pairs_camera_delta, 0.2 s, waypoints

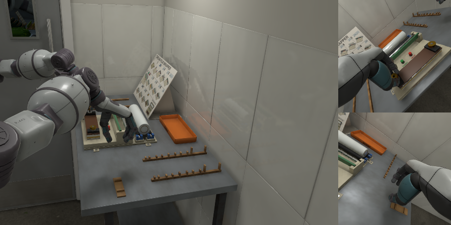R -192 91 1129, -5 92 38, 96 -6 28, 40, tips 21 28 153, 34 88 155, 9 88 154. L -390 -32 1485, -5 92 39, -100 -3 -5, 16, tips 21 -38 153, 33 -72 154, 9 -77 154. Base. Camera 1476, 5 -92 -39

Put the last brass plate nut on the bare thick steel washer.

R: position x=+0 y=+0 z=+0 thumb thumb_x=+0 thumb_y=+0 thumb_z=+0 index index_x=+0 index_y=-1 index_z=+0 middle middle_x=+0 middle_y=+0 middle_z=+0 | L: position x=-1 y=-3 z=-2 rotation rx=-0.4 ry=+0.1 rz=-0.2 grip=-15 thumb thumb_x=+1 thumb_y=-24 thumb_z=-8 index index_x=-2 index_y=+10 index_z=-3 middle middle_x=-1 middle_y=+13 middle_z=-6 | base forward=+0 left=+0 turn_left=+0.0
